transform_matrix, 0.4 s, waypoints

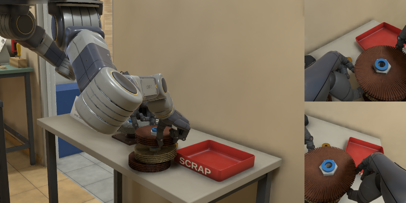R 368 -241 106, 5 33 -94, 99 -16 0, 22, tips 13 21 124, 14 73 125, 6 43 73, -10 40 65, -21 39 59. L 389 -103 107, -5 -33 -94, -99 14 0, 23, tips 13 -21 124, 14 -74 125, 7 -43 73, -10 -41 65, -21 -39 58. Base. Camera -326 -976 473, 63 74 -23, 76 -64 2
right matrix: 0.149 0.988 0.050 0.368 0.932 -0.157 0.327 -0.241 0.331 -0.002 -0.944 0.106; gripper: 0.022; thumb: 0.013 0.021 0.124; index: 0.014 0.073 0.125; middle: 0.006 0.043 0.073; ring: -0.010 0.040 0.065; little: -0.021 0.039 0.059
left matrix: -0.130 -0.990 -0.048 0.389 -0.933 0.138 -0.333 -0.103 0.336 0.001 -0.942 0.107; gripper: 0.023; thumb: 0.013 -0.021 0.124; index: 0.014 -0.074 0.125; middle: 0.007 -0.043 0.073; ring: -0.010 -0.041 0.065; little: -0.021 -0.039 0.058
base: 0.000 0.000 0.000

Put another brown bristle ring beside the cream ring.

right matrix: 0.140 0.989 0.049 0.366 0.930 -0.148 0.337 -0.241 0.340 -0.001 -0.940 0.088; gripper: 0.024; thumb: 0.015 0.019 0.125; index: 0.015 0.074 0.125; middle: 0.006 0.043 0.074; ring: -0.010 0.041 0.066; little: -0.021 0.039 0.060
left matrix: -0.138 -0.989 -0.052 0.387 -0.929 0.148 -0.340 -0.101 0.344 0.002 -0.939 0.088; gripper: 0.024; thumb: 0.015 -0.019 0.124; index: 0.015 -0.075 0.125; middle: 0.007 -0.043 0.074; ring: -0.010 -0.041 0.066; little: -0.021 -0.039 0.059
